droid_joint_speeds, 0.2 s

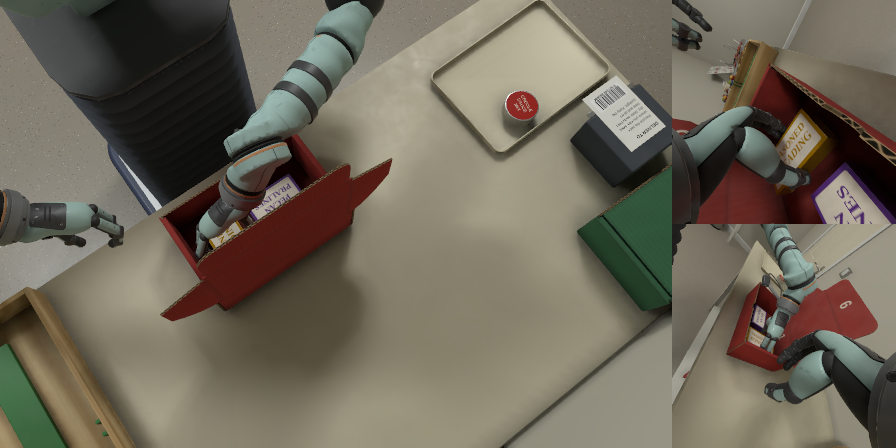R joints 19 68 -11 132 100 -77 7, 384 -227 170, 14 0 -99, 46 88 6, 30, tips 12 18 104, 17 61 105, 3 61 105. L joints 55 20 -59 89 73 -65 -10, 451 -81 31, 25 0 -97, 2 100 0, 61, tips 13 -3 105, 17 -76 105, 3 -76 106. Torso joints 277. Base. Camera 747 -100 966, -23 18 -96, 59 80 1

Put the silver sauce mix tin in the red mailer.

[0.00, 0.00, 0.00, 0.00, 0.00, 0.00, 0.00, 0.62, 0.000, 0.000, 0.000, 0.000, 0.000, 0.000, 0.000, 0.000, 0.000, 0.19, 0.11, 0.06, 0.27, 0.18, -0.26, 0.31, 0.24, 0.000, 0.000, 0.000, 0.000, 0.000, 0.000, 0.000, 0.000, 0.000, 0.000, 0.000, 0.000, 0.00]
